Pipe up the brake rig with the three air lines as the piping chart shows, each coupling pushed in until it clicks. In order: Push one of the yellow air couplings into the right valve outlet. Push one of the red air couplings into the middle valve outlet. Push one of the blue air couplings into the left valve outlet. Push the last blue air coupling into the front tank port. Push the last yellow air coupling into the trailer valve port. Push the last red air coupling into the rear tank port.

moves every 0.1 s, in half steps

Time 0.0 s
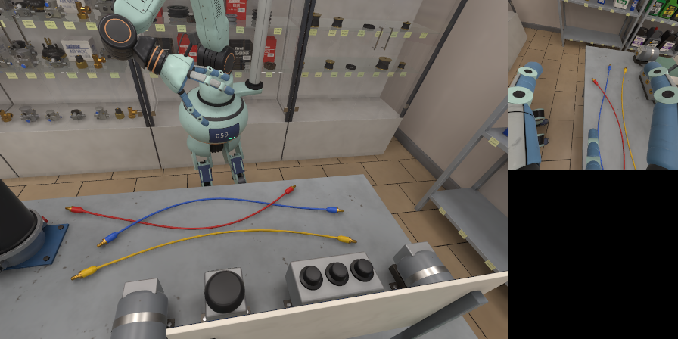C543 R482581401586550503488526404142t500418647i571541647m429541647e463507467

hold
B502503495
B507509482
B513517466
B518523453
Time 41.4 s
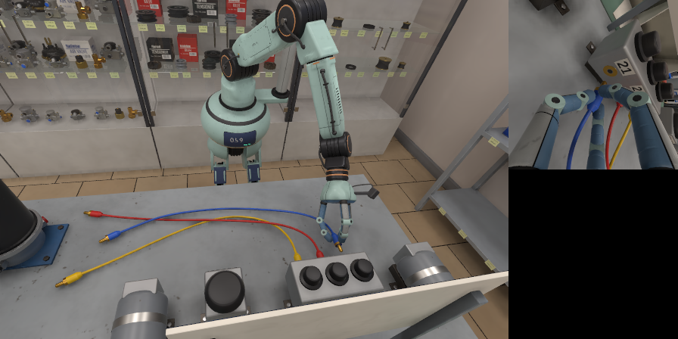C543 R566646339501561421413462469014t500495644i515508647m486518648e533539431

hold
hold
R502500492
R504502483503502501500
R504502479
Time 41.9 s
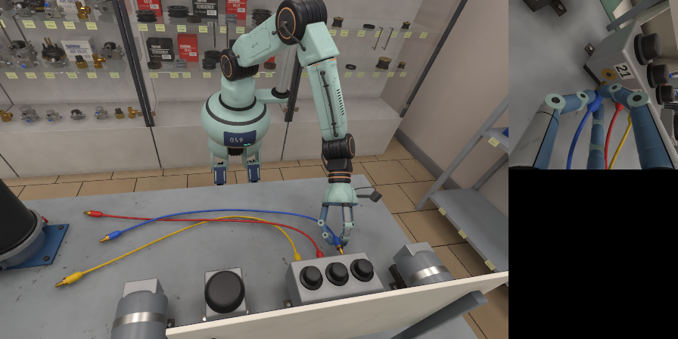C543 R567646337500562422413462470014t500495644i515508647m486518648e533540431

R504500479
R504498479
R503498482
R502500485
R503500482
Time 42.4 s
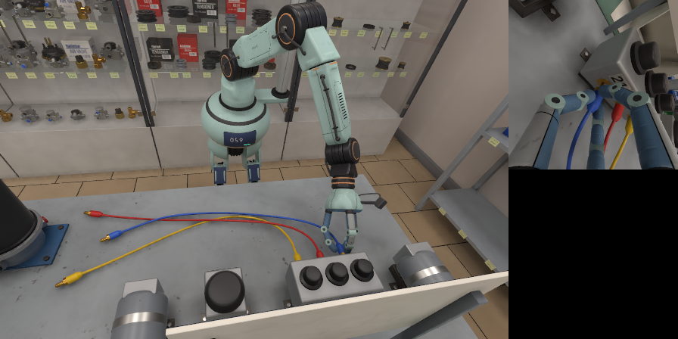C543 R568646332500562422413462470014t500495644i515509647m486518648e534543429

R503500482
R505498481
R504500483
hold
Rm518479488
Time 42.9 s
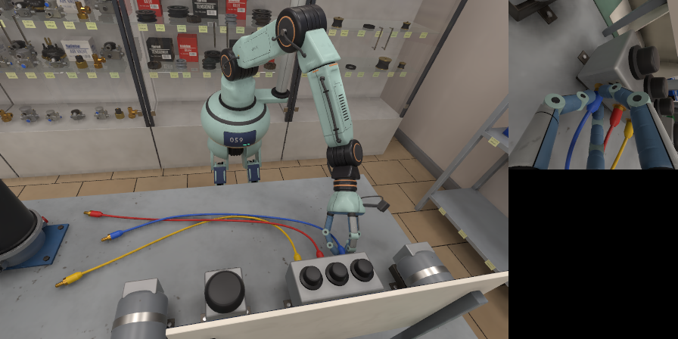C543 R569646330500562422413462470014t500495643i515509647m485518648e534544428

hold
Rt500509495m514484491
R500500496t500503499m505494498
R500498500t500499500i501501500m499500500
R498500504490494499500t500497500i503502500m497501500
R493504507483488499500t500495500i505503500m496502500
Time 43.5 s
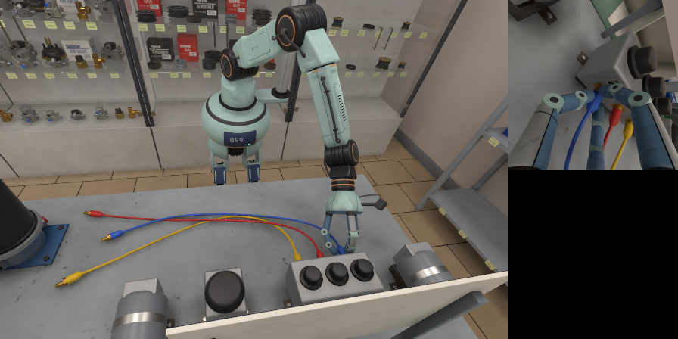C543 R568646330502559419413461469019t500492644i516510647m483519649e533544428

R491506512480486498500t500486501m495498498
R489506516479484496500t500484502i502501500m497495498
R490506518477484498500m500493498
R489506516480486498500t500496501
R495506510489490497500m502496500
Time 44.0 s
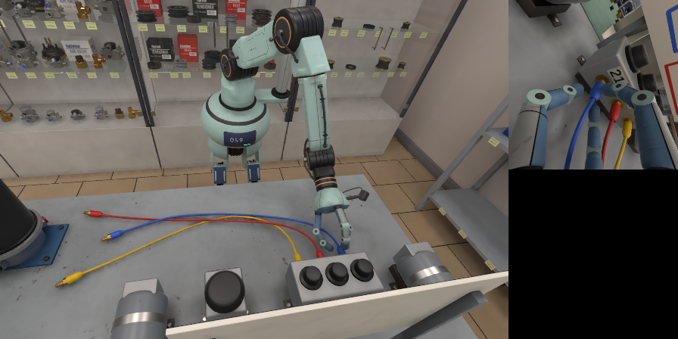C543 R565647334515543411417457465030t500477646i519511647m480513647e531545426

hold
R500500500498500501500
R500500500
Rt500500501
Rt500504501i495497500m505497500
hold
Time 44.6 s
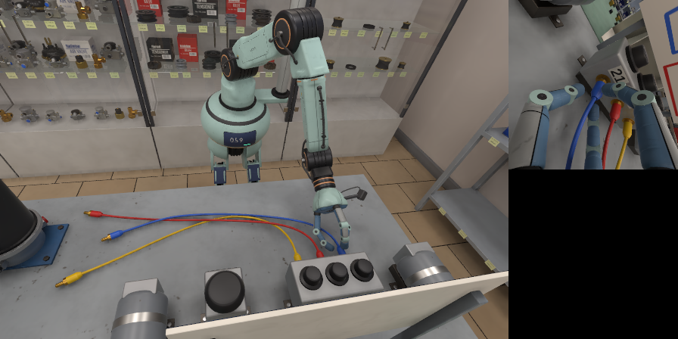C543 R565647334515542411417456465027t500478647i519511647m482511647e531545426

Rt500505500m505497500
R499500498t500506500i495497500m505497500
Rt500506500i499500500m505497500
Rt500506500m505497500
Rt500506499m501499499
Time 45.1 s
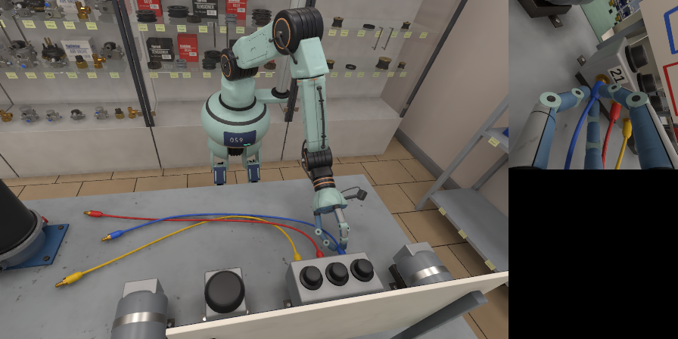C543 R565647334515542411417456465013t500487647i515508647m488507648e531545426

R502500499t500506500
Rt500505500
Rt500505497i491495496m510494495
Rt500515490i477487486m524486485
Rt500526481i466480473m535479471
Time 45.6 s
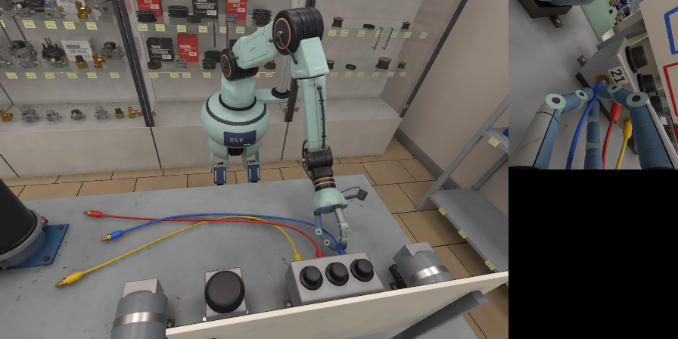C543 R565647334515542411417456465008t500491646i514508647m489506646e531545426

Rt500528479i464479469m537479467
Rm536480468
R501502497
R501504494
R503504489
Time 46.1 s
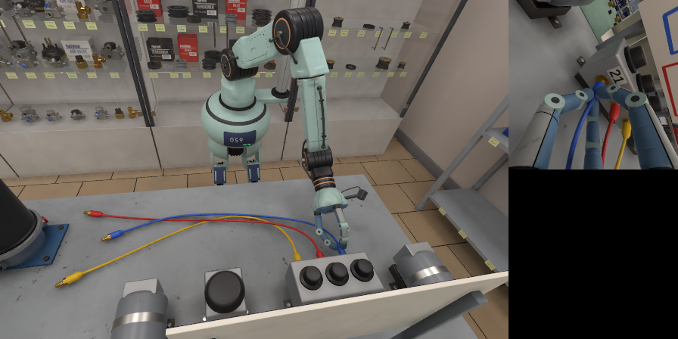C543 R565647334515541410417456465007t500492646i513507646m490505646e531545426

R503504482
R503504475
R504504472
R504504469
R503504475
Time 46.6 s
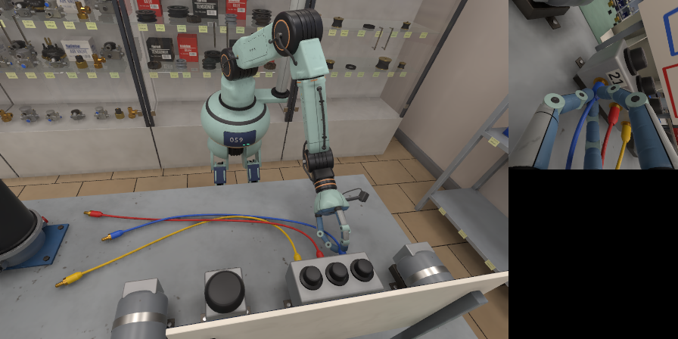C543 R566647332515542410417456465007t500492646i513507646m489505646e531546425

R503504475
hold
hold
R501504490t500524483i468482474m533482472
R499504503t500510492i482490488m518491487
R498504508t500492499i500500498m498502498
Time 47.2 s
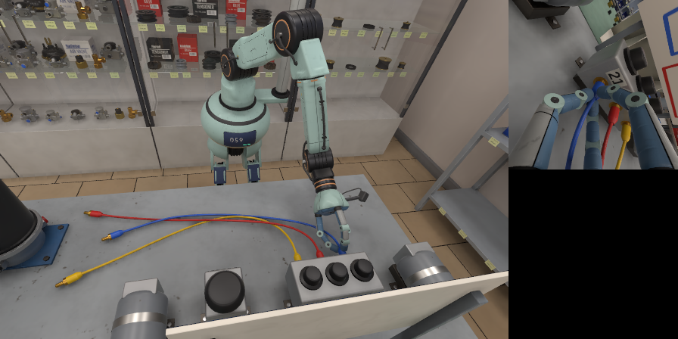C543 R566647333515541410417456466007t500491646i513507646m490505646e531546425

R498500513t500486501i507504501m491507501
R494486520504504500500t500484502i507505501m489508501
R489468523504510500500t500489502i508505502m490507502
R466452528504518500500t500497501i503502501m496502501
R441448530506526499500
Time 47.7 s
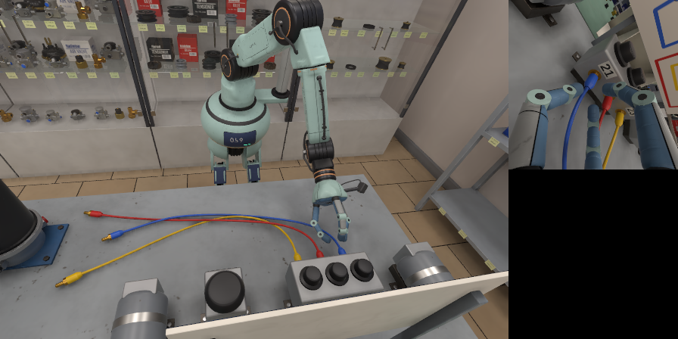C543 R562641338509544410415457470032t500476647i520512647m479512647e530539430

R416456524507528500500m501499500
R402472513507526500500
R396482507504526500500
R393488505504526500500
R391492506504524500500
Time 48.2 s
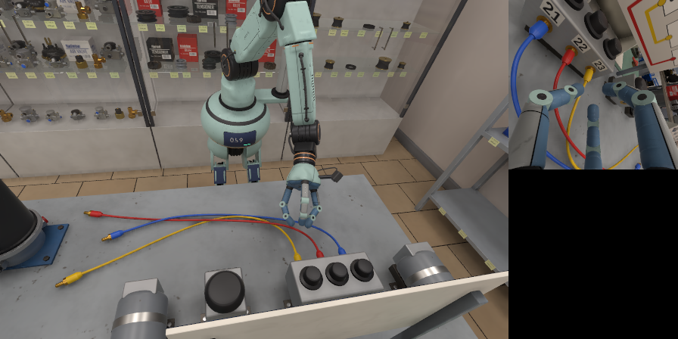C543 R535633342488548413409459489030t500477647i520511647m480512647e520528435

R391496506504522500500
R394498507504522500500
R394498507503522501500
R391498506503522501500
R394500507504520500500
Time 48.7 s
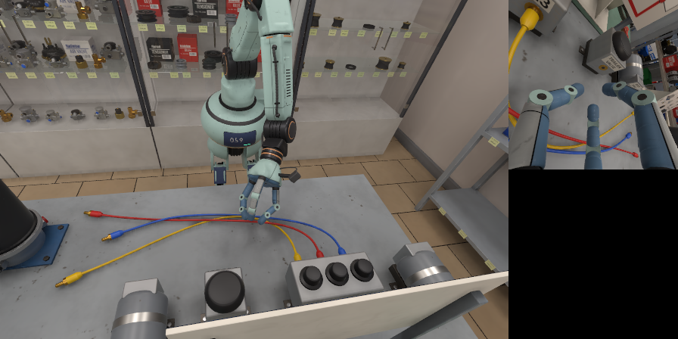C543 R508632344473551418409460505030t500477647i520511647m480512647e510524435

R394500507503520498500
R395500506502522499500
R394502507503522501500
R392502508503522501500
R394502507502520499500
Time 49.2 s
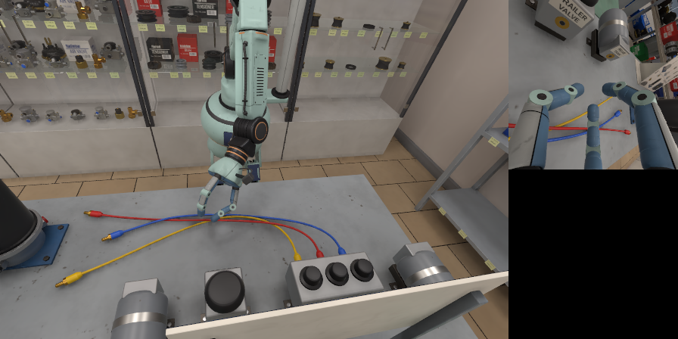C543 R478633345459554426411460521030t500477647i520511647m480511647e499523434

R391506506502522499500
R393508505503522501500
R395510506503522501500
R394514507502524499500
R396520507502524499500
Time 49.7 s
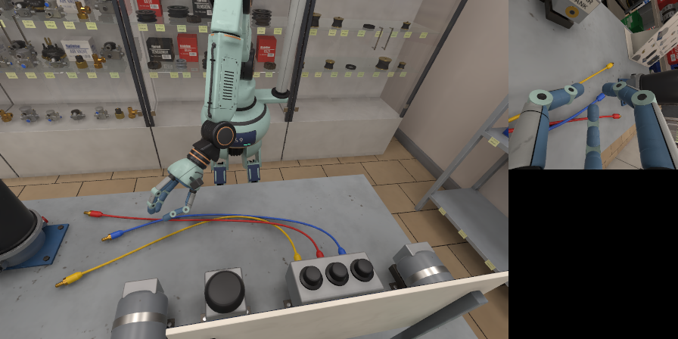C543 R446635347444556439417461540030t500477647i520511647m480511647e488526431

R400532505502526499500
R409544502502526499500
R426552498503524501500
R446554496500522500500
R469546496500516500500
